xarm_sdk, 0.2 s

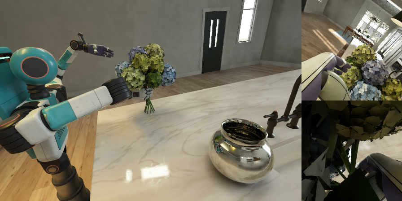R 596 205 182, 76 64 -11, 65 -76 0, 34, tips 15 22 122, 20 72 123, 4 70 123, -12 69 120, -28 68 108. L 359 366 445, 43 -84 -34, -88 -48 8, 93, tips 15 10 122, 21 -103 119, 4 -105 123, -13 -106 119, -28 -102 98. Camera 364 -684 496, 24 88 -40, 95 -30 -9
right.set_servo_cartesian([596.4, 205.1, 182.1, 179.1, -83.8, 41.0])
right.set_gripper_position(310)
right.move_thumb(15.4, 21.5, 121.6)
right.move_index(20.3, 71.5, 122.8)
right.move_middle(3.6, 69.5, 123.1)
right.move_ring(-12.1, 68.9, 119.5)
right.move_little(-27.9, 67.8, 108.0)
left.set_servo_cartesian([359.2, 365.6, 444.8, 166.7, -69.4, -48.9])
left.set_gripper_position(850)
left.move_thumb(15.0, 9.7, 122.0)
left.move_index(21.3, -103.4, 119.1)
left.move_middle(4.0, -104.9, 122.9)
left.move_ring(-12.6, -105.6, 119.4)
left.move_little(-28.4, -101.5, 98.4)

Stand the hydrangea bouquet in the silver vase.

right.set_servo_cartesian([597.1, 201.3, 201.1, 183.1, -85.5, 37.1])
right.set_gripper_position(178)
right.move_thumb(18.0, 51.8, 111.5)
right.move_index(20.0, 56.4, 119.7)
right.move_middle(4.0, 58.7, 119.8)
right.move_ring(-11.6, 63.9, 118.5)
right.move_little(-27.9, 67.7, 108.0)
left.set_servo_cartesian([359.2, 365.8, 444.8, 166.7, -69.4, -48.9])
